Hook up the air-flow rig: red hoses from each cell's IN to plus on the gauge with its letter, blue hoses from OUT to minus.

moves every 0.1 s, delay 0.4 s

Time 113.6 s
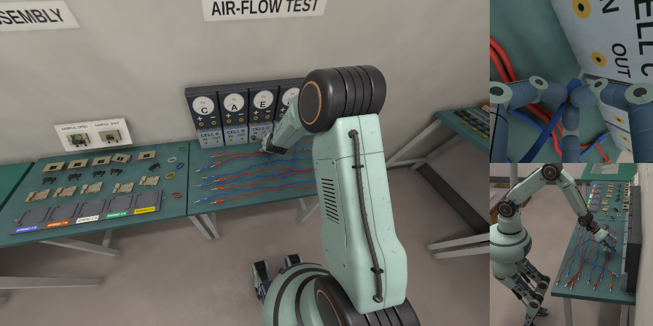C554 R532658405501572570572452549007t500487633i507504631m488506633e539539317 E490554

R500503502516494499500i494497496
R500502502516494500500i494497497m509495494
R500501503515494501500i493496496m510495493
R500501503510496501500i494497496
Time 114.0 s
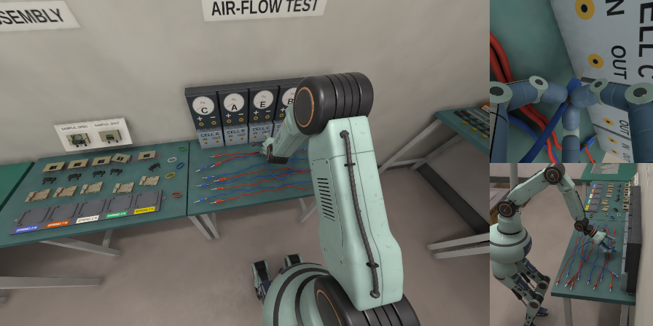C554 R532659406500558582565438544007t500487633i507504631m488506633e538544320 E490554

R499500504t500508495i493496496m511495493
R499500505t500507496i494497497m509495494
R499500505
R500500503i494497496
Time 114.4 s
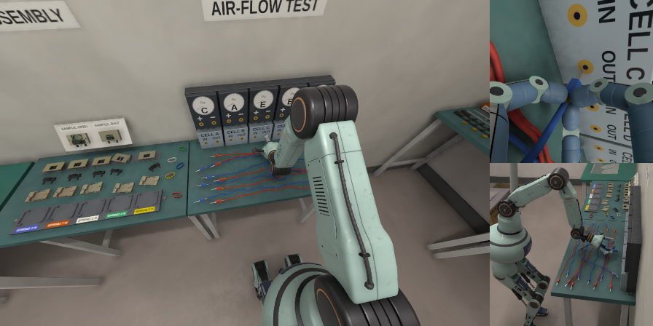C554 R532660407492538592561429534007t500487633i507504631m488506634e540553326 E490554

Rt500507495m510495493
hold
hold
R500500497498501500500
